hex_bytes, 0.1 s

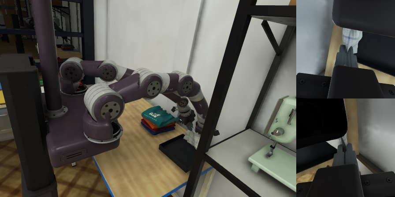R 398 591 839, 30 91 29, 71 -42 56, 6. L 333 587 917, 44 89 13, -71 43 -56, 3. Base. Camera 711, 5 41 91, 99 -11 0

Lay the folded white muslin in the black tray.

7FE7DF832800800800EC77F582482E800800800FDF800800800
